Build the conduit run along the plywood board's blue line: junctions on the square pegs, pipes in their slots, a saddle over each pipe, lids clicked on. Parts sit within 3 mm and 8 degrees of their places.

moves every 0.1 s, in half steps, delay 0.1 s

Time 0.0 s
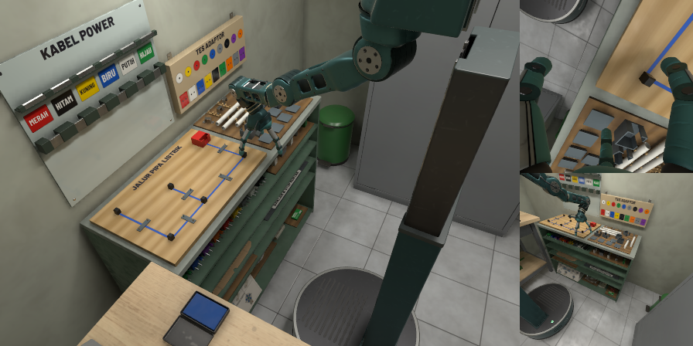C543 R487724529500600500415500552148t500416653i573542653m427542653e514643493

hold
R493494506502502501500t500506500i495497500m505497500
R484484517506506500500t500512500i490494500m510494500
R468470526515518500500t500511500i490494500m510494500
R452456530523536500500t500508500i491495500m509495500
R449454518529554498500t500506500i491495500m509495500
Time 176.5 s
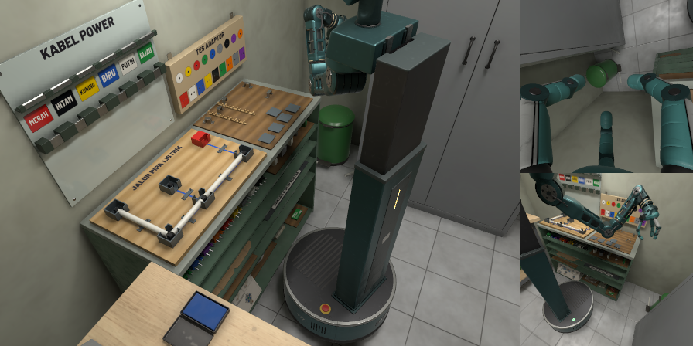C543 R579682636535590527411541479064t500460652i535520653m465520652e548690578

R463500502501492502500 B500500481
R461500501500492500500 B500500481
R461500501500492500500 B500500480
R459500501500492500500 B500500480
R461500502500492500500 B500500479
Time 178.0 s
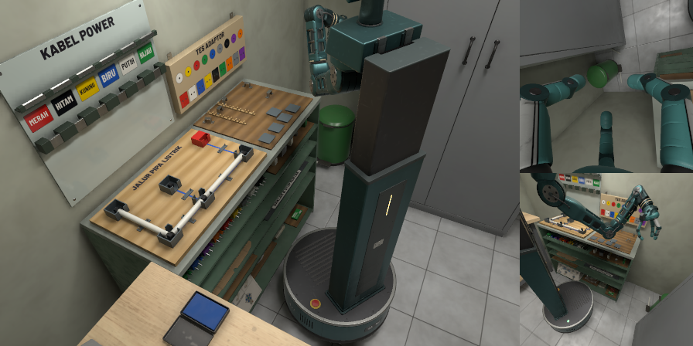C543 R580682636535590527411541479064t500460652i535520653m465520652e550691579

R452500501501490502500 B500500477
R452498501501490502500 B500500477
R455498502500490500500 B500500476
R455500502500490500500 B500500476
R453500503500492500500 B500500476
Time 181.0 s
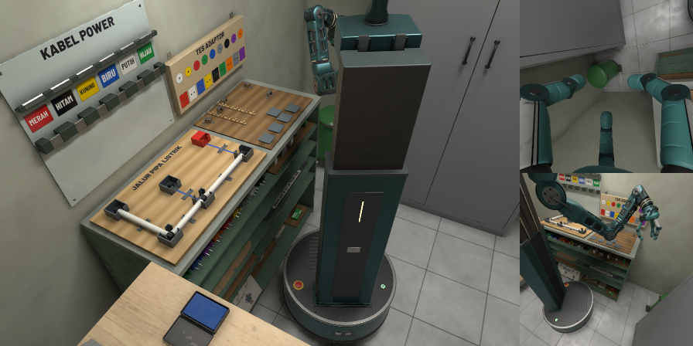C543 R580682636535590527411541479064t500460652i535520653m465520652e554692580

R447500502500488500500 B500500474
R447500502500490500500 B500500474
R449500502501490502500 B500500473
R449500502499490502500 B500500473
R449500502498488501500 B500500474
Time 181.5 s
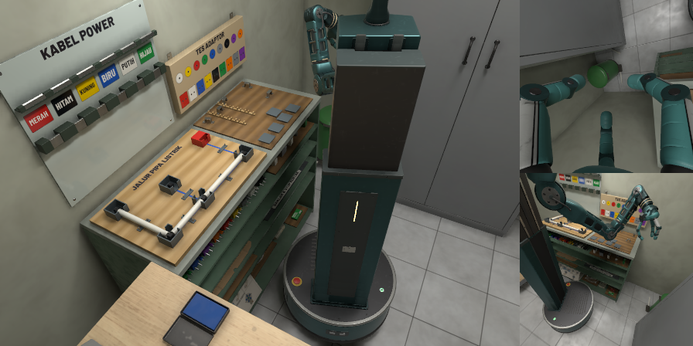C543 R580682636535590527411541479064t500460652i535520653m465520652e554691580

R447500502500488500500 B500500474
R447500502500490500500 B500500474
R447500502500490500500 B500500474
R447500502500490500500 B500500474
R446500500500490500500 B500500474
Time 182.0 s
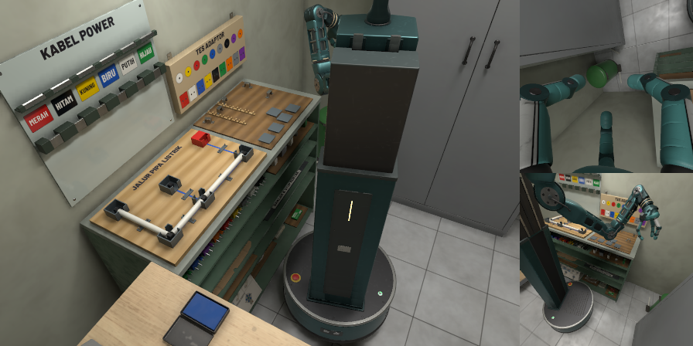C543 R580682636535590527411541479064t500460652i535520653m465520652e555690580

R449500502500490500500 B500500474
R449500502500488500500 B500500474
R449500502500488500500 B500500474
R449500502501490502500 B500500475
R449500502501490502500 B500500475
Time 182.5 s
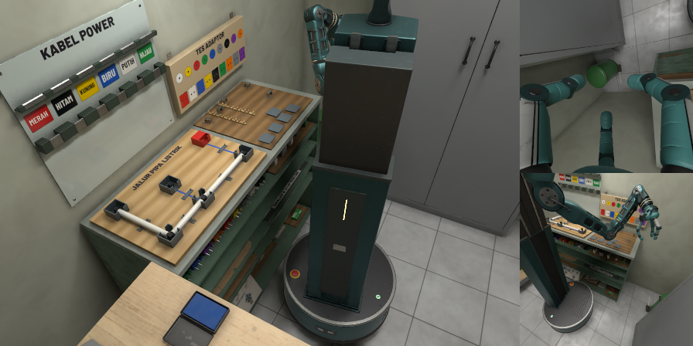C543 R579682636535590527411541478064t500460652i535520653m465520652e556690579

R449500502500490500500 B500500475
R449498502500490500500 B500500474
R451498501500490500500 B500500475
R451500501500490500500 B500500475
R449500502500488500500 B500500475
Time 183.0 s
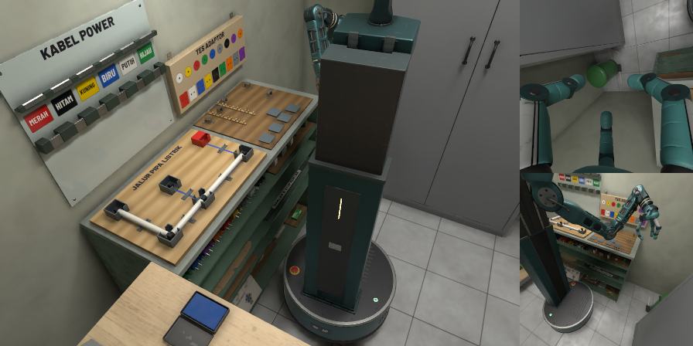C543 R579682636535590527411541479064t500460652i535520653m465520652e556689579

R449500502500488500500 B500500475
R449500502500490500500 B500500476
R451500501501490502500 B500500476
R451500501501490502500 B500500476
R452500501500490500500 B500500476
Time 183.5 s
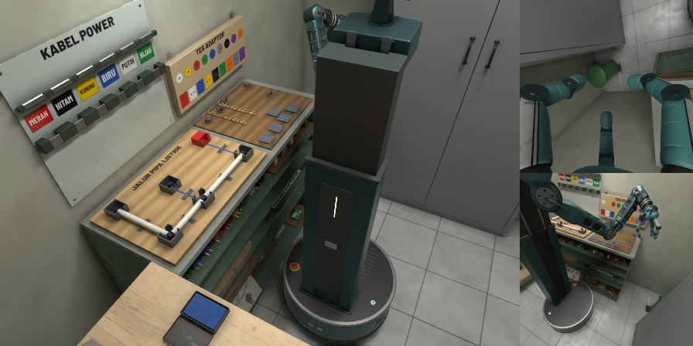C543 R579682636534590527411541478064t500460652i535520653m465520652e557689578

R452500501500490500500 B500500476
R453500503500490500500 B500500476
R453500503500490500500 B500500477
R451500501500490500500 B500500477
R452500501500492500500 B500500477
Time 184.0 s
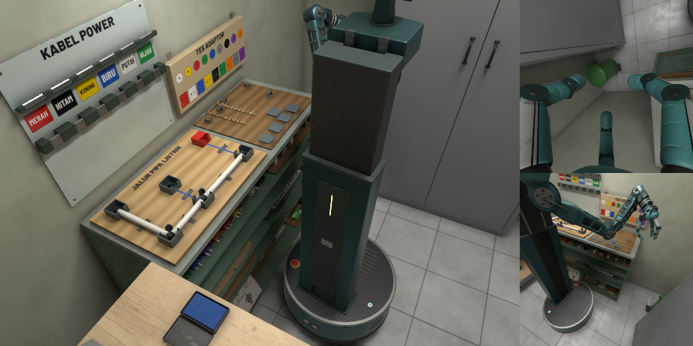C543 R579682636535590527411541478064t500460652i535520653m465520652e557688577

R454500500500492500500 B500500477
R455500502500490500500 B500500478
R455500502501490502500 B500500478
R454500500501490502500 B500500478
R454500500500492500500 B500500478
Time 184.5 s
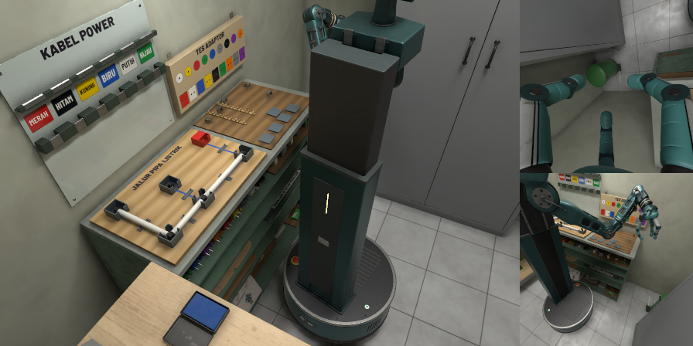C543 R578682636534590527411541478064t500460652i535520653m465520652e558687576

R455498502500492500500 B500500479
R457498502500490500500 B500500479
R459500501500490500500 B500500479
R459502501500492500500 B500500479
R459500501500492500500 B500500480
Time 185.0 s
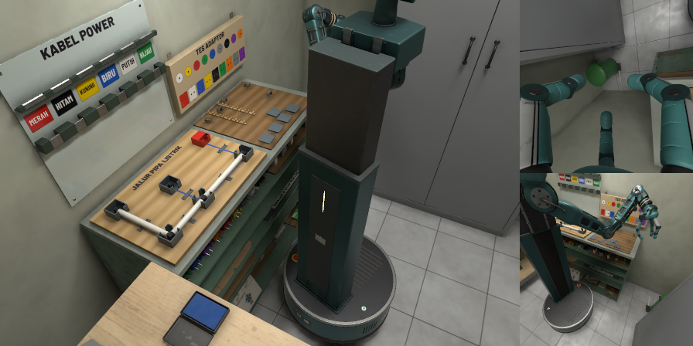C543 R578682636534590527412541477064t500460652i535520653m465520652e558686575

R456500500500492500500 B500500480
R459500501500492500500 B500500480
R461500501501492502500 B500500480
R461500501501492502500 B500500481
R461500501500492500500 B500500481
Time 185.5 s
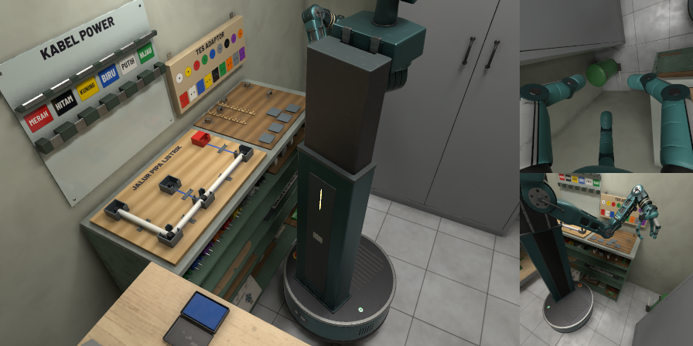C543 R577682636534590527411541478064t500460652i535520653m465520652e558685574

R461500501500492500500 B500500482
R461498501500492500500 B500500482
R463498500500492500500 B500500482
R465500501500492500500 B500500482
R465500501500492500500 B500500483
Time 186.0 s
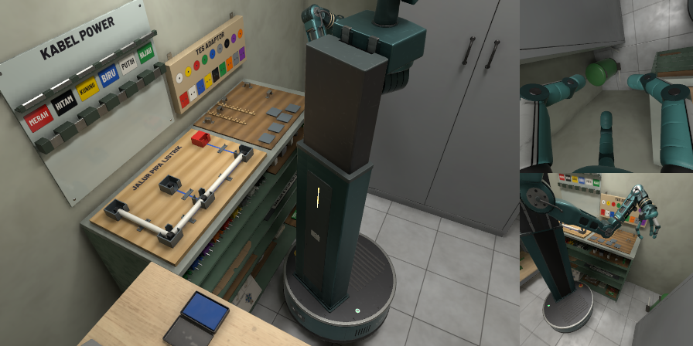C543 R577682636534590528412541477064t500460652i535520653m465520652e558685574

R465500501500494500500 B500500484
R465500499500494500500 B500500484
R465500499500492500500 B500500484
R467500501500492500500 B500500484
R469500500500494500500 B500500484
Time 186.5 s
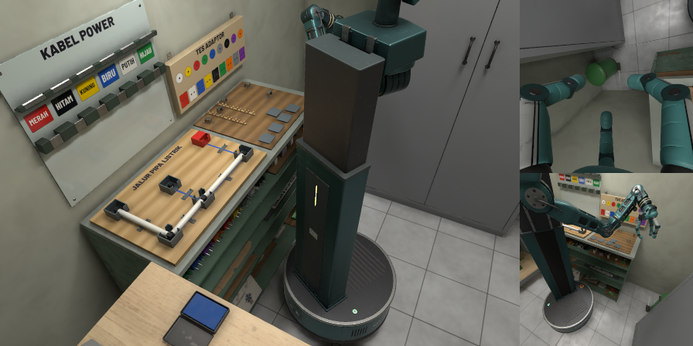C543 R576682636534590528412541477064t500460652i535520653m465520652e558684573

R471500500501494502500 B500500485
R471500500501494502500 B500500485
R469500500500494500500 B500500486
R469500500500494500500 B500500486
R469500500500494500500 B500500486
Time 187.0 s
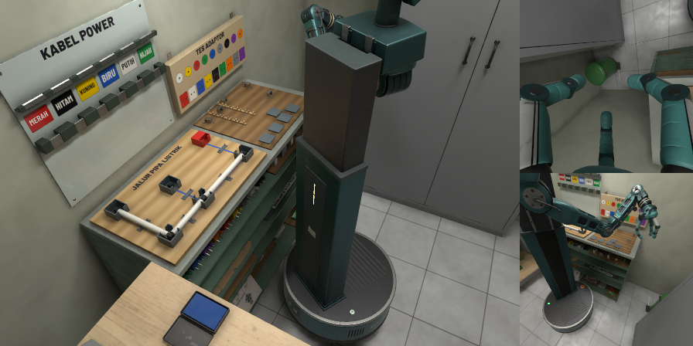C543 R576682636534590528412541477064t500460652i535520653m465520652e559683572

R471498502500494500500 B500500487
R475498501500494500500 B500500487
R475500501500494500500 B500500488
R473500501500494500500 B500500488
R473500501 B500500489
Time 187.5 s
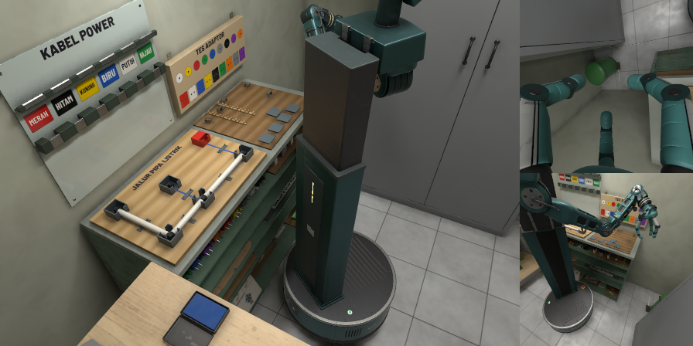C543 R575682636534590528412541476064t500460652i535520653m465520652e559682572

R475500499500496500500 B500500489
R477500498500494500500 B500500489
R479500500 B500500489
R482500501500496500500 B500500490
R480500502500496500500 B500500491
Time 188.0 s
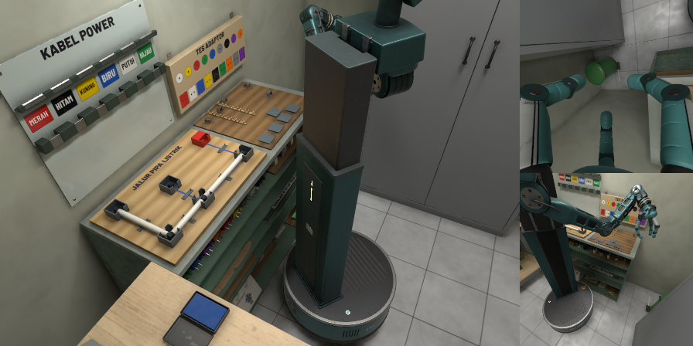C543 R575682636534590528412541476064t500460652i535520653m465520652e559682571

R477500500500496500500 B500500491
R479500500500496500500 B500500491
R483500499500496500500 B500500492
R484500500501496502500 B500500492
R484500500501496502500 B500500493
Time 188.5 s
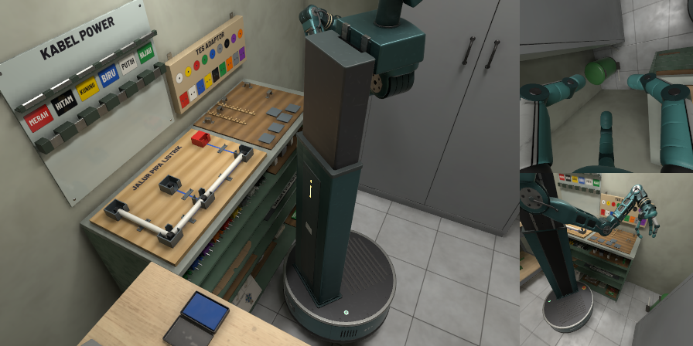C543 R574682636534590528412541476064t500460652i535520653m465520652e559681570

R485498500500496500500 B500500493
R485498500 B500500494
R485500500500498500500 B500500494
R485500500500498500500 B500500494
R487500499500496500500 B500500494
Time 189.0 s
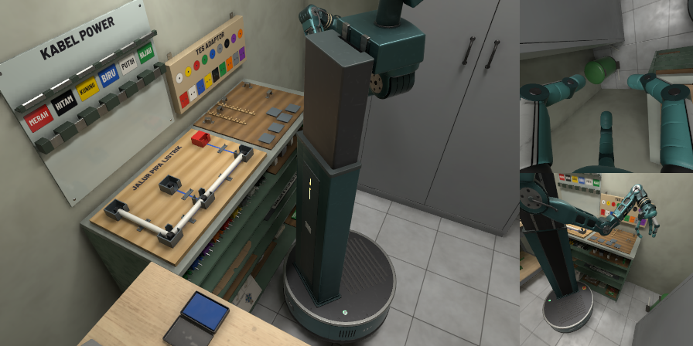C543 R574682636534590528412541475064t500460652i535520653m465520652e558681570

R490500501 B500500495
R492500500 B500500496
R489500499500498500500 B500500496
R489500499 B500500497
R492500500500498500500 B500500497
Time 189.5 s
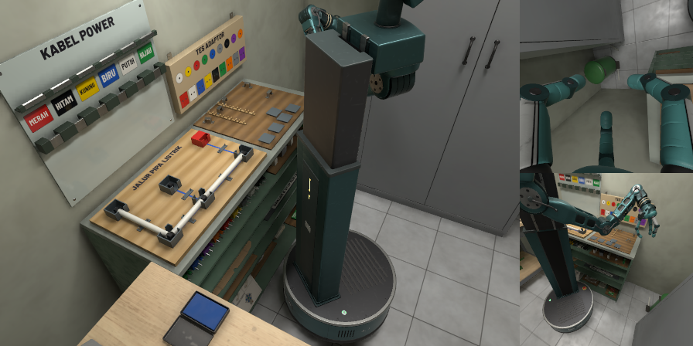C543 R573682636534590528412541475064t500460652i535520653m465520652e558680570

R494498500 B500500498
R496500499 B500500498
R496500499 B500500498
R496500499500498500500
R494498500
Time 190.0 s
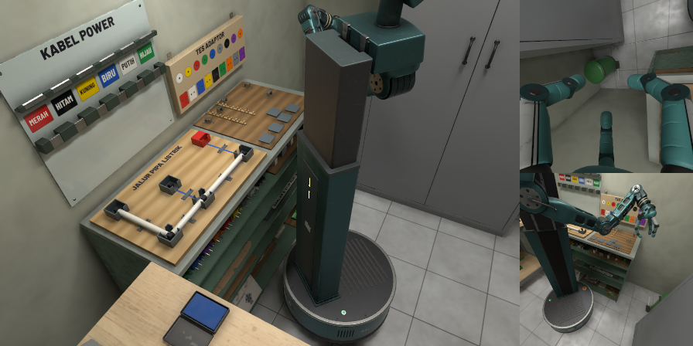C543 R573682636534590528412541475064t500460652i535520653m465520652e558680570

hold
R496500501
hold
R500500500
hold
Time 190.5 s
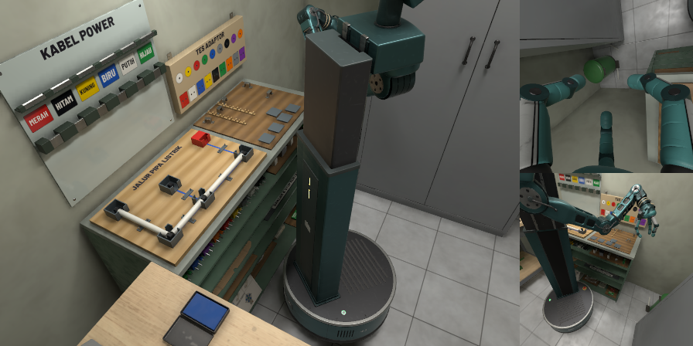C543 R572682637533590529412541474064t500460652i535520653m465520652e558680569

hold
hold
B502500504
B507500510
B511500518
B516500526
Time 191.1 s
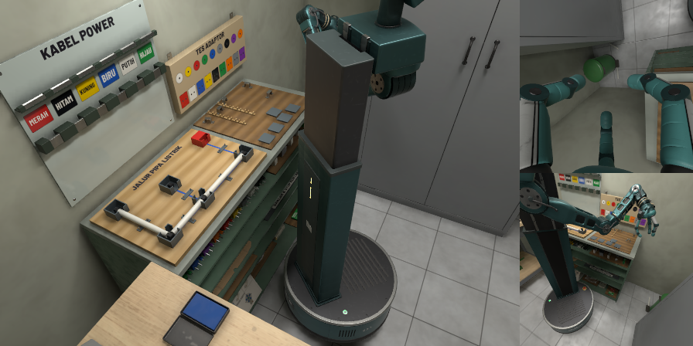C543 R570682637533590529413541473064t500460652i535520653m465520652e558680570

R501500502 B520501533
B524501539
B527501544
R500500500 B531501550
B535502557
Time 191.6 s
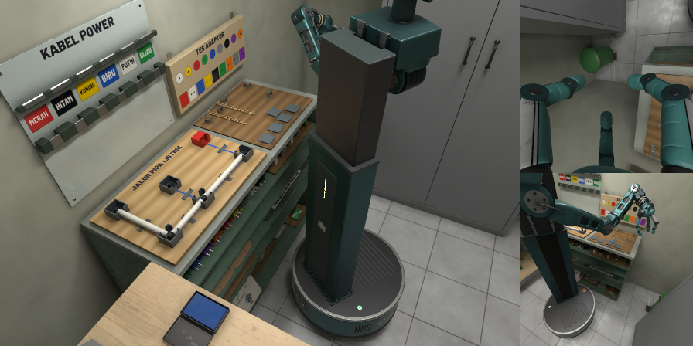C543 R561682641529590534417541461064t500460652i535520653m465520652e558680572

B539502563
B542503566
B544503570
B546503574
R498500499 B548504577
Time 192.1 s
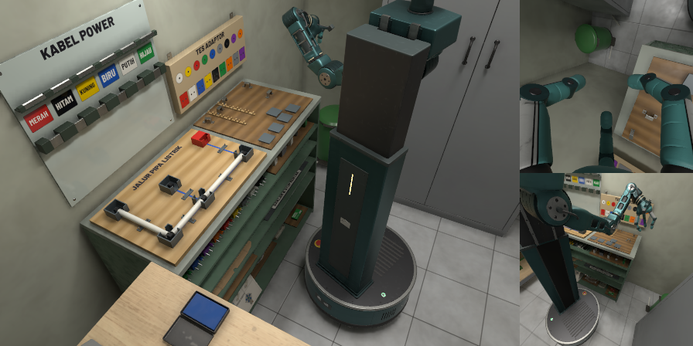C543 R545682644519590539429541442064t500460652i535520653m465520652e558680576

B550504580
B551504582
B552504583
B553504585
B553505585
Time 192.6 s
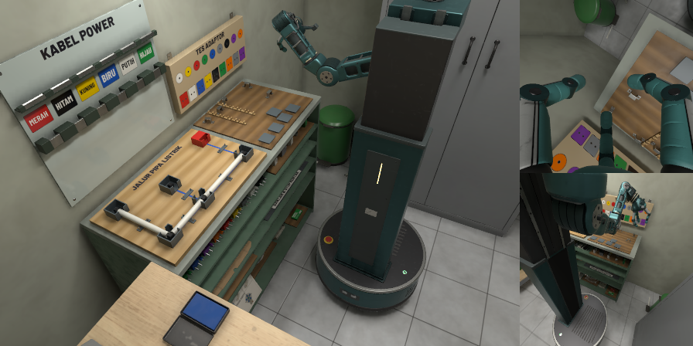C543 R524682642507590544450541423064t500460652i535520653m465520652e557680581

B553505585
B553505583
B551504580
B550504579
B548504577
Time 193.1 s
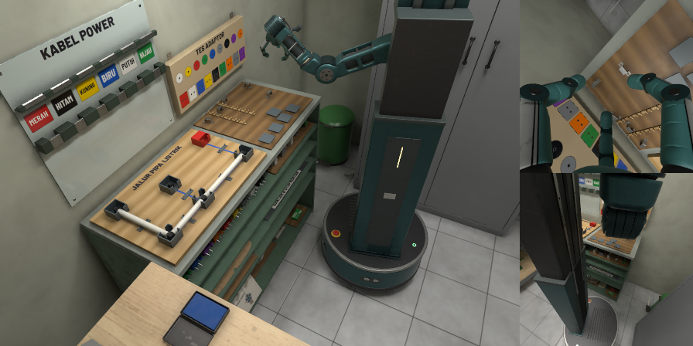C543 R506682635494590544474541412064t500460652i535520653m465520652e554680586

B547504575
B544504571
B542503566
R500500500 B539503560
B536503555
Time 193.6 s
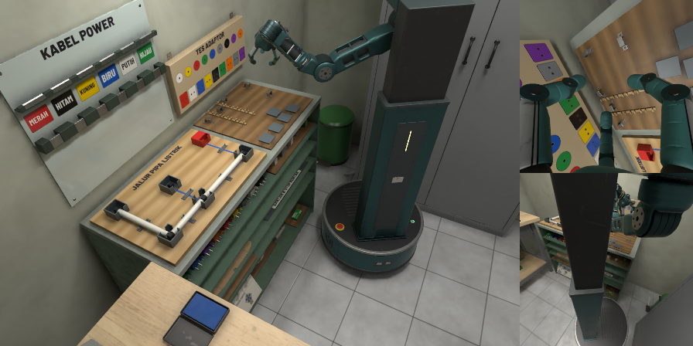C543 R490682622481590540501541409064t500460652i535520653m465520652e551680590

R500500500 B532503551
B528502544
R500500500 B524502536
B520502529
B516501523
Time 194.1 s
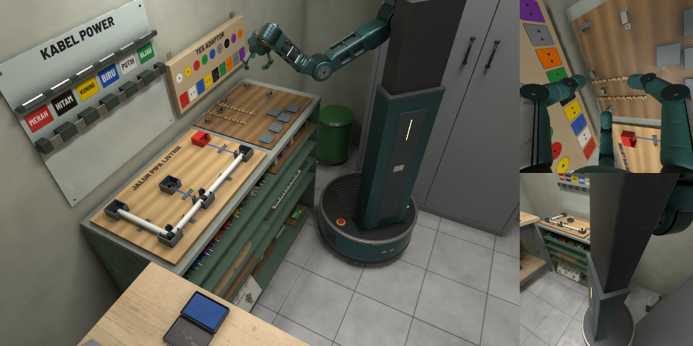C543 R482682612475590536517541410064t500460652i535520653m465520652e548680592

B512501517
R501500502 B507501511
B503501506
hold
hold
